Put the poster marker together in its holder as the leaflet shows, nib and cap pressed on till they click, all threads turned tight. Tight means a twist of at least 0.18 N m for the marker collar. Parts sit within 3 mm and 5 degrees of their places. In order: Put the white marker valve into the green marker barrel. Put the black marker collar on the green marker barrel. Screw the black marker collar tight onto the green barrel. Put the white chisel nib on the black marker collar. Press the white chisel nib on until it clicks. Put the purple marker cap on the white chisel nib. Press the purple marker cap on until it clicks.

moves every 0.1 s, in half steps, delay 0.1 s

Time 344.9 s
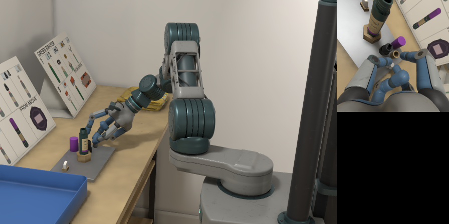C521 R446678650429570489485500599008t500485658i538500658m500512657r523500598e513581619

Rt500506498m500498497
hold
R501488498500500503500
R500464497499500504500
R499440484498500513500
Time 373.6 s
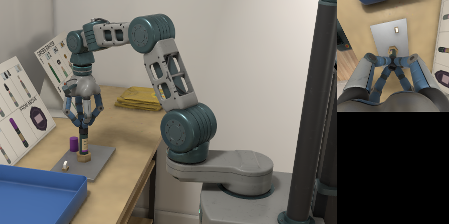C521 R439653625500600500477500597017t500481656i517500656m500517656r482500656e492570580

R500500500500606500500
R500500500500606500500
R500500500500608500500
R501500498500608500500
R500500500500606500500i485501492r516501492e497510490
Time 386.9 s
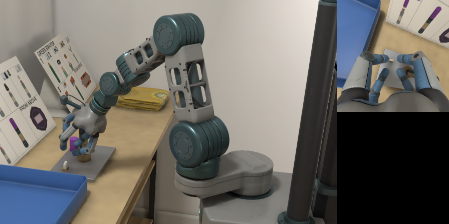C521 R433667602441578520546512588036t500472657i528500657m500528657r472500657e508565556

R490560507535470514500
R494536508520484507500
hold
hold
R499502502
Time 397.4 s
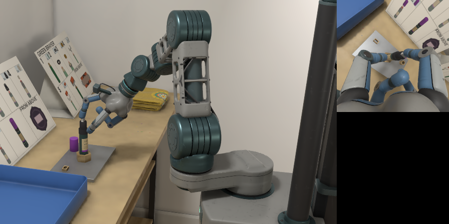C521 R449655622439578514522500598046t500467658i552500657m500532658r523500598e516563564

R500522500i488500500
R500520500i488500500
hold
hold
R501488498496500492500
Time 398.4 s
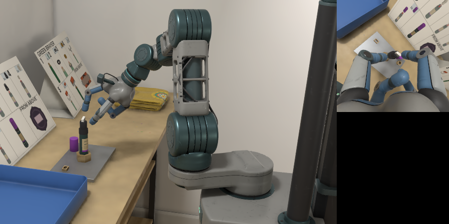C521 R450645628438579502505501600046t500467658i542500657m500532658r523500598e515564576

R439534592496434509500i499500500e462590714
R436562575494434515500e462610707
R444582545494442518500
R454588525496452519500
R466578505498464516500
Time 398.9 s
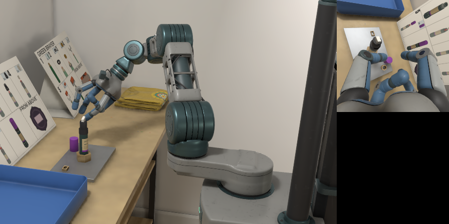C521 R436658645441573465452503587046t500467658i541500657m500532658r523500598e506589623

R478562496499476512500
R489536494500488507500
hold
hold
hold
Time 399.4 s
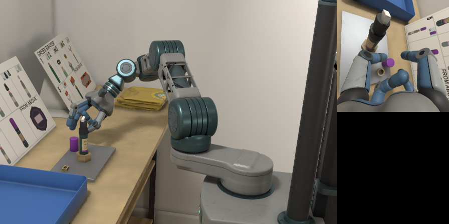C521 R432668644442568455439500579046t500467658i541500657m500532658r523500598e503597630

hold
R491522496
R484540491
R486546489
R494536495
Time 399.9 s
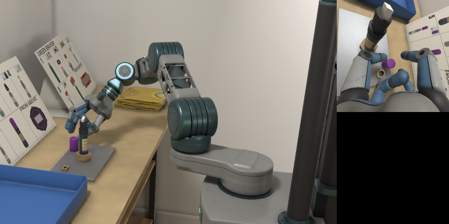C521 R430673643442568455439500579046t500467658i541500657m500532658r523500598e501600629

R497520498
R498506499
hold
hold
hold
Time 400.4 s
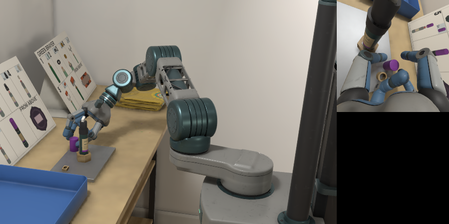C521 R429677643442568455439500579046t500467658i541500657m500532658r523500598e501601629

Rt500511500m500492500
hold
Rm500492500
Rm500494500
hold
hold
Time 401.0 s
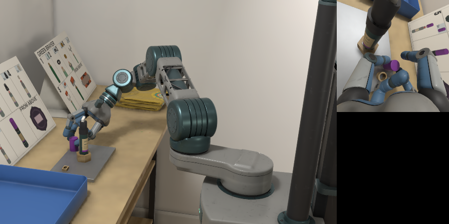C521 R429677643442568455439500579028t500478658i541500657m500524658r523500598e501601629

Rm500497499
Rt500501499m500496498
Rt500502499m500495498
Rm500495498
Rt500503499m500495498
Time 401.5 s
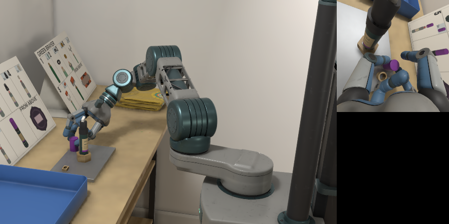C521 R429677643442568455439500579026t500477658i541500657m500522657r523500598e501601629

hold
hold
R500472500499502502500
R501438498498506503500
R508404493497514508500
R512386484494518511500
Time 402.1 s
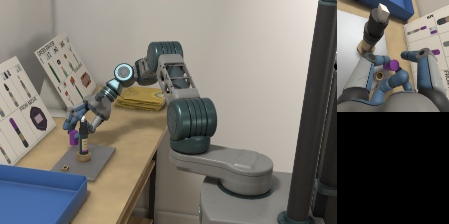C521 R429666642438566458443499582025t500477658i541500657m500522657r523500598e503594626

R522378471492522514500
R532382461492522514500e543412430
R541402448492520514500
R546428439492516511500
R539466444494512508500
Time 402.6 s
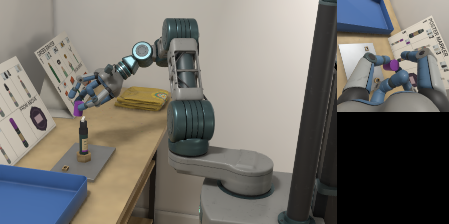C521 R438638632424556467460499592025t500477658i541500657m500522657r523500598e514574607

R531494456496506505500
R518506476
hold
hold
hold
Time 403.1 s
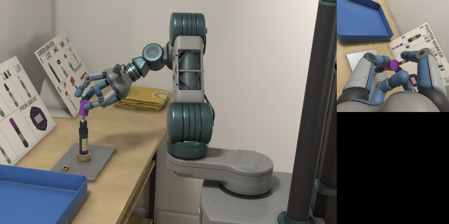C521 R442638626421553469463499593025t500477658i541500657m500522657r523500598e516571600

hold
hold
R502500501503498502500
R503502502507494508500
R503506502
R502510501503498502500
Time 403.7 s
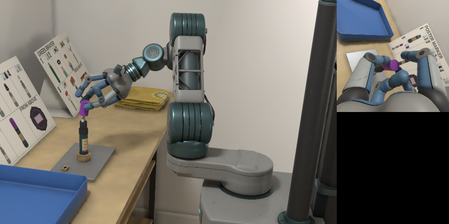C521 R442638626421552468460496592025t500477658i541500657m500522657r523500598e517571602

R501512498
R501512498
R502512501
R500512500
R500512500
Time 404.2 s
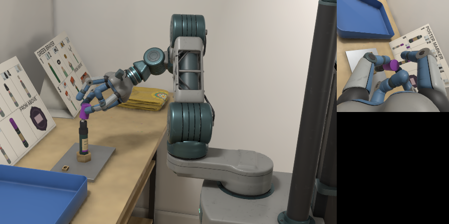C521 R443641626421552468460495591025t500477658i541500657m500522657r523500598e517572603

R500510500
R500508500
R498506499
R497504498500500497500
R494502498502500494500
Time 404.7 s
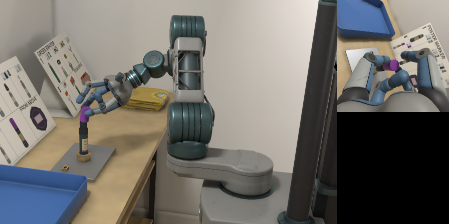C521 R442643626421552468460495591025t500477658i541500657m500522657r523500598e516573603

R492500497505500486500
R492500497509500482500
R492502497508500479500
R492506497508500479500
R494508498
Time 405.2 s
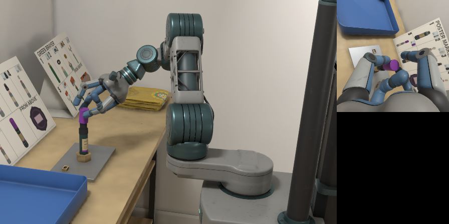C521 R441644626428562471459495591025t500477658i541500657m500522657r523500598e514570598

R498510499
R502512501
R502512501
R500512500
R500512500
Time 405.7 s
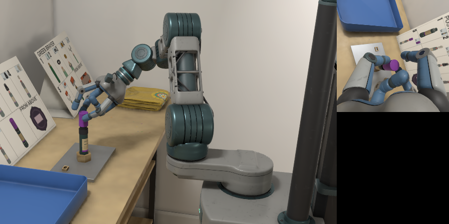C521 R441647625431567472459496591025t500477658i541500657m500522657r523500598e512570597

R500510500
hold
R500502500
hold
hold
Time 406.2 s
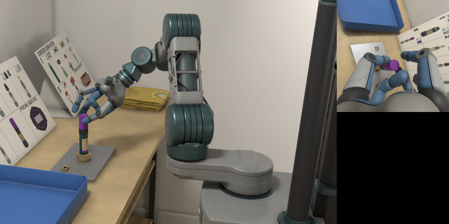C521 R441649626431567472459496591025t500477658i541500657m500522657r523500598e512571597

Rt500495500i506500501m500505500
Rt500488499m500507499
Rt500491497
Rt500489499i503500500m500508499
Rt500497501m500506501
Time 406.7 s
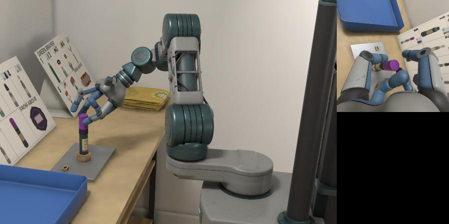C521 R440649625431567472459496591040t500468656i546500658m500528656r523500598e512571597

Rt500500502
hold
hold
hold
hold
R520496507502504487500
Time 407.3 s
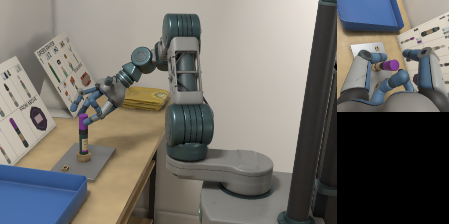C521 R440649625431567472459496591047t500467657i547500658m500533658r523500598e512571597

R538492516504506475500
R540498517504506475500
R532508514503504480500
R517514508502502487500
R506514502
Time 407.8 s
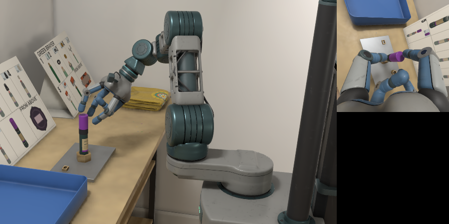C521 R449650629442578477462500593047t500467657i547500658m500533658r523500598e513568593

R500516500
R502516501
R502516501
R502518501i496500500
R502520501i491500500
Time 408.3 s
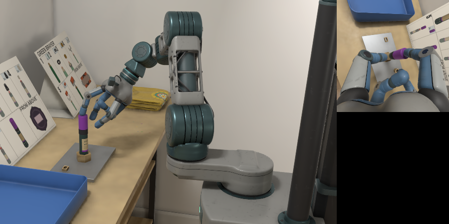C521 R449653629443578477462500593047t500467657i553500658m500533658r523500598e513569594

R503522500i486500499
Ri485500499
hold
hold
R498496499t500489500i484500500m500512500r467500546
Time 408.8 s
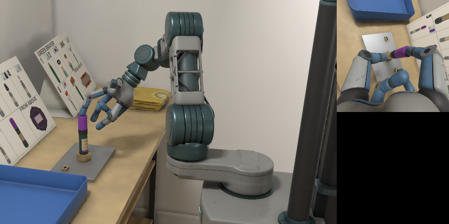C521 R450654630441577477462499593047t500467657i558500658m500533658r523500598e513569595

R504476501i481500499r433500559
R515450506t500490500i481500499
R535430514i486500498
R553424522i499500500r478500506
R564432525i505500501
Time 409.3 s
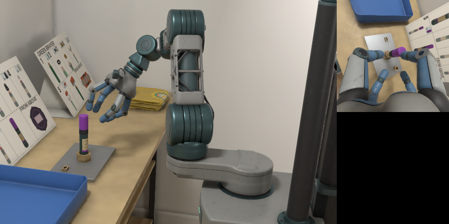C521 R453645631443579477463500593069t500456658i538500657m500544658r464500656e515567593

R558446523i507500501
R544460518
R523480510
R509494504
hold
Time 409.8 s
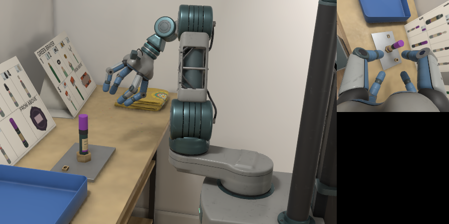C521 R466632636443579477463500593070t500455658i544500658m500545658r456500657e521564595

hold
hold
hold
hold
hold
